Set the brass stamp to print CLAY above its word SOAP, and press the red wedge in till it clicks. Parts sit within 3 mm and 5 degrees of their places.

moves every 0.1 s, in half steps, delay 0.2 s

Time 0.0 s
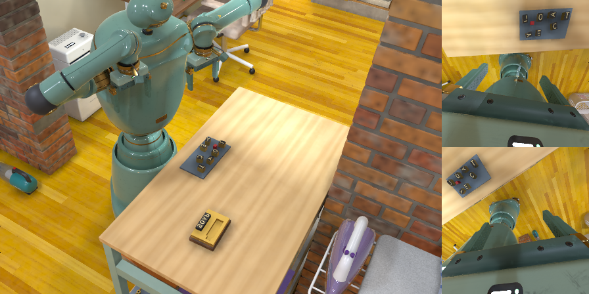C544 R438723527499600500427499432110e380699499 L495736577500600499428500431110e540678633

hold
B500497505
B500489519
R498500500 B501480536
B501472549
B501466558
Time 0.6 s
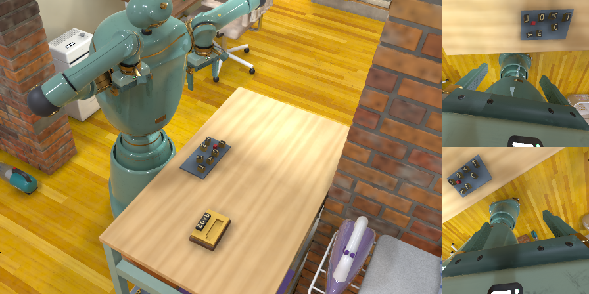C544 R440723525499600500430499429110e382699497 L495736578500600499430499428110e539678635

B502465561
L498498502 B502467558
B501472549
B501481534
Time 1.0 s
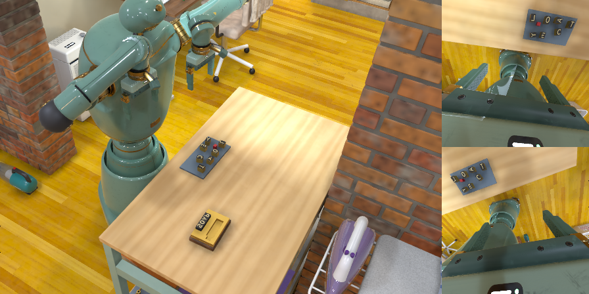C544 R448723519499600500444499417110e395699481 L493736580500600499444500417110e527678643

B501491517
hold
hold
hold
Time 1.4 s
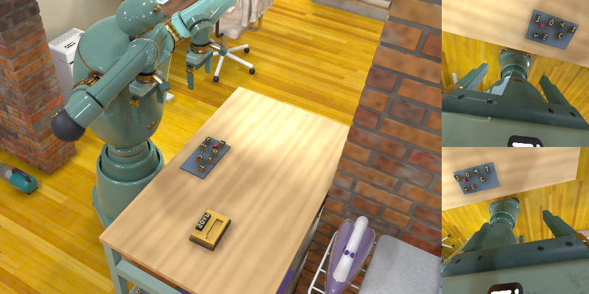C544 R453723516499600500451499413110e405699473 L492736581500600499451500413110e519678648

hold
hold
hold
R503498506 L502498502
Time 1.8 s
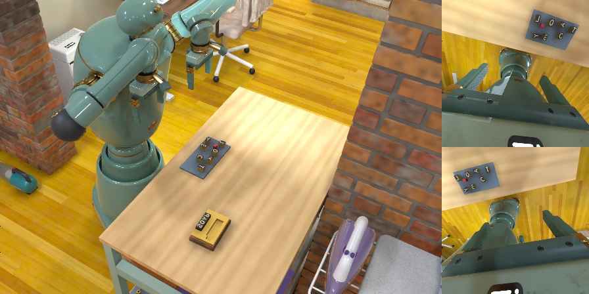C544 R453723516499600500451499413110e405699473 L492736581500600499451500413110e519678648

R511500511500498500460e511490505 L506494501498498500500
R529506527500496500460e529482511 L517488504494494501500
R545514545500494500460e554484514 L525484509490490501500
R563532561500490500460e582496517 L532482513488488501500
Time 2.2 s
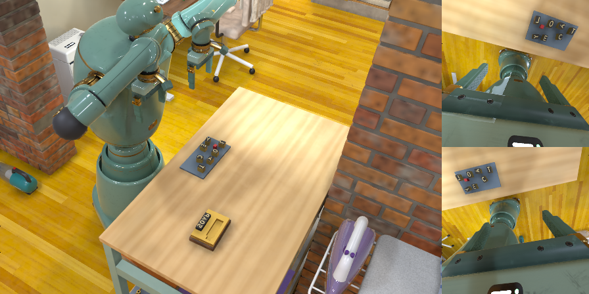C544 R455723518499600500452499412093e407698473 L493735581500600498452498412110e519678649

R578550570500488500463 L534478512486488502500
R583564573502488500500 L534478512486488502500
R583572575502488498500 L534480514488488501500
R581576575502488498500 L534480516488488499500
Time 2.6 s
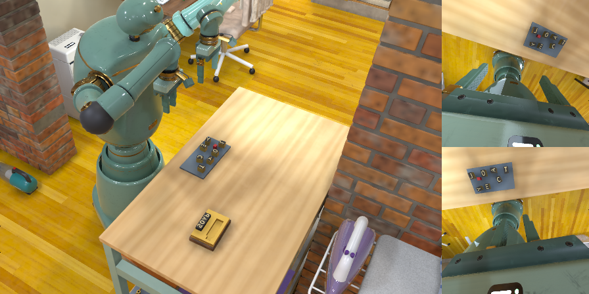C544 R470732531498600499459498409031e424696478 L500731584499599489461489409110e520680658

R581576575502486498500 L534480518486488500500
R578576572502488498500 L532480521486486502500
R574578566500490496500 L532482521488486501500
R554576550500492496500 L532484521488488501500
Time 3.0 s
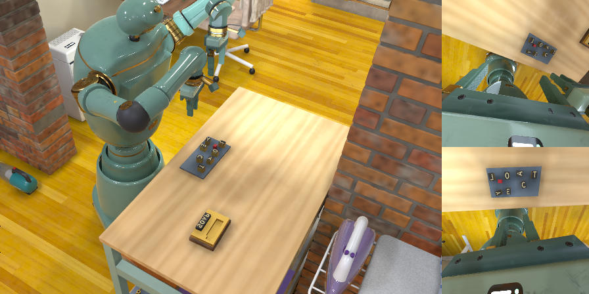C544 R488749548499600500468499405031e447703488 L508727588500598478469479407110e521684668

R534574532502494498500 L533482523488488501500
R518564516e521550508 L531482523488486501500
R507552505 L529484525488486499500
R500532500 L527486523488488499500
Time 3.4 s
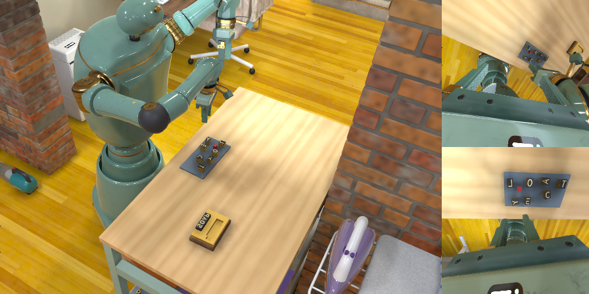C544 R498765558499600500473499404031e460711497 L515723593501595469479470407110e520688678

R498514500 L523488522490490501500
R500506500 L516492516494494501500
L509496509498496500500
hold
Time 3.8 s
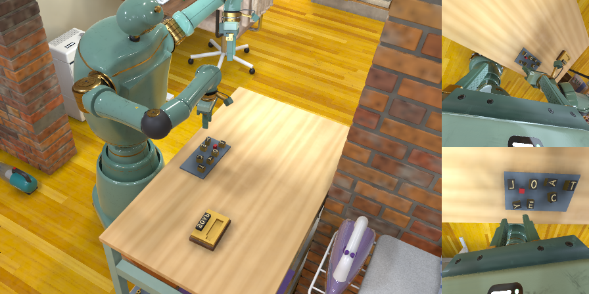C544 R498771558500600500473500404031e461717497 L521721598504592462487462408110e519693687

R498498500
R498498500
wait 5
L498498500
hold
hold
L498500500
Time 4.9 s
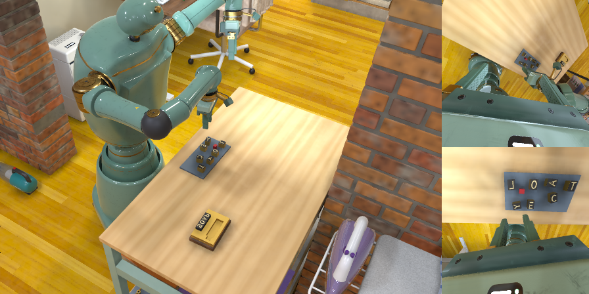C544 R499771558500600500473500404031e461717497 L522720599504592461489462408110e518694688

R500500500
R500504498
R502514496
R504524496
R505534493
R507540491
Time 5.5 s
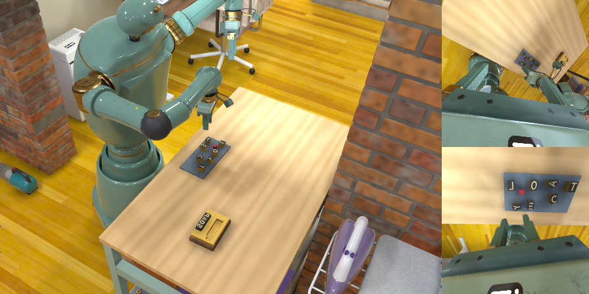C544 R499773558500600500473500404031e461718497 L522720599504592461489462408110e518694688

R505542493
R504540498
R502540498
R500538500
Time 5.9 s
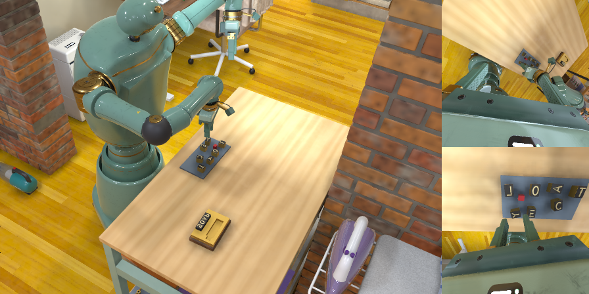C544 R500781556500600500473500404031e461723496 L522720599504592461489462408110e518694688

R498528500
R500516500
R500506500
hold
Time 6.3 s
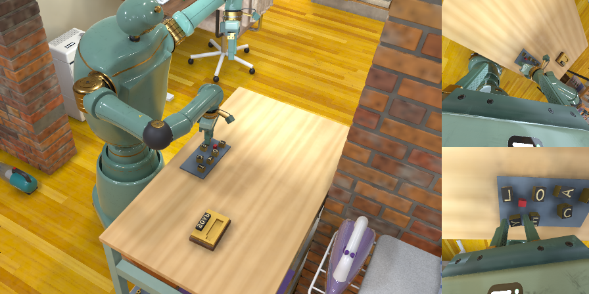C544 R501790556500600500473500404031e461728496 L522720599504592461489462408110e518694688

hold
R498498500500500500468
hold
hold
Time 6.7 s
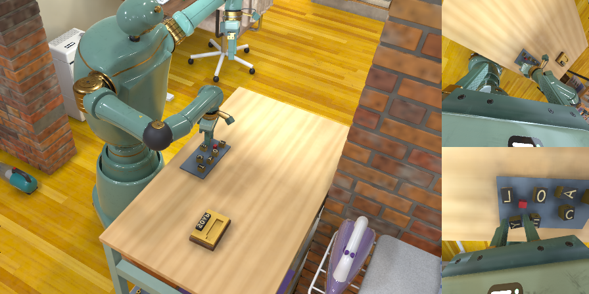C544 R501791556500600500473500404031e461728496 L522720599504592461489462408110e518694688

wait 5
R498498500
hold
hold
R498488500
R498476500
R498454500e498478498
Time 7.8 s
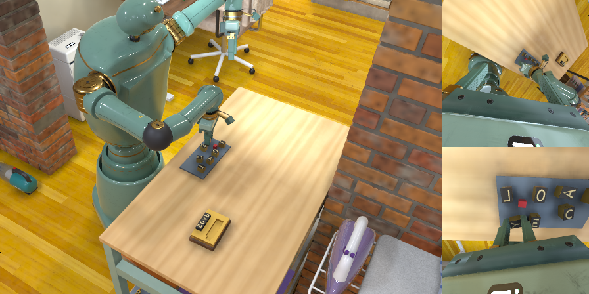C544 R500790556500600500473500404023e461728496 L522720599504592461489462408110e518694688

R500438498500502498500e496468498
R500444484500510500500e491470493
R502460464500520500500
R507480433500534500500
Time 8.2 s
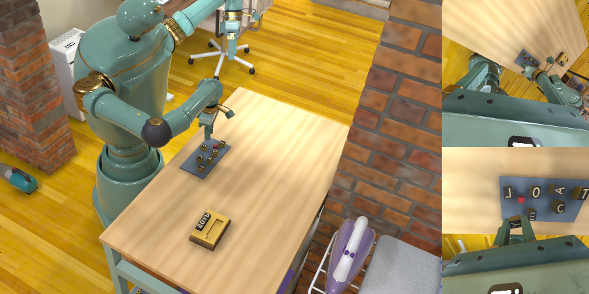C544 R500781556501600500472500404023e461724496 L522720599504592461489462408110e518693688

R508494409500546500500
R508498394500554500500
R510498390500558500500
R512498388500558500500
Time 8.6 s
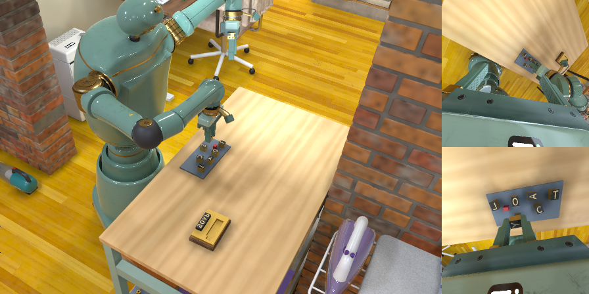C544 R502776542500600500449500414023e454721488 L522720599504592461489462408110e518694688

R511498386498558500500
R509498386498558500500
R510498388500558500500e468510479
R511498386500560500500e474512485
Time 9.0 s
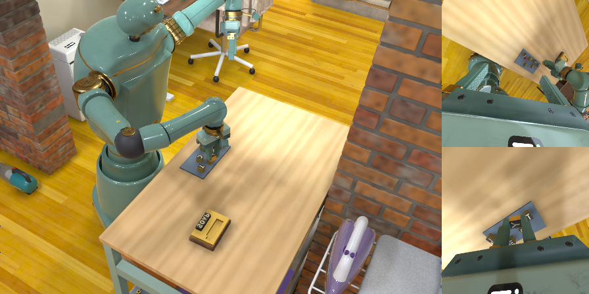C544 R504776517500600500417500444023e443722480 L522720599504592461489462408110e518694688

R511498386500558498500
R510498388498558498500
R510498388498558500500
R512500388498558500500
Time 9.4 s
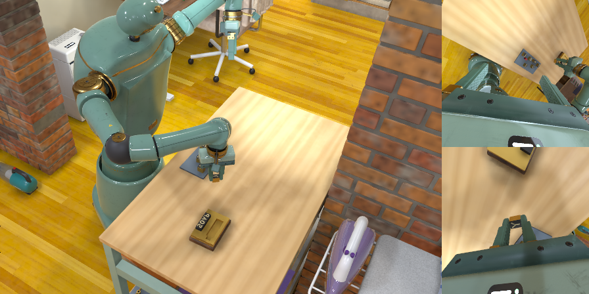C544 R507776492500600501401500487023e437724476 L522720599504592461489462408110e518694688

R513504396498554498500
R509506417498544498500
R505506439498532498500
R504506465498518498500
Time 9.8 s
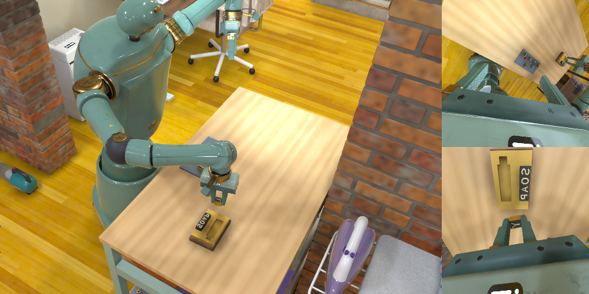C544 R509777467499600501405499530023e438724477 L522720599504592461489462408110e518694688

R505506487
R502502498
R500500502500500500500
hold
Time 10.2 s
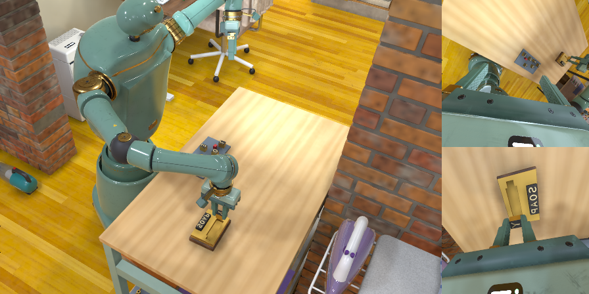C544 R510779458500600500411500545023e441725478 L522720599504592462489462408110e518694688

hold
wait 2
R496498500
R494502501
R494508503
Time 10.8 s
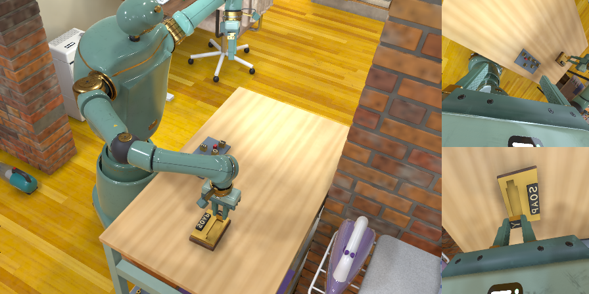C544 R510779458500600500411500545023e441725478 L522720599504592461489462408110e518694688

R494516503
R496518500
R498516500
R500512502
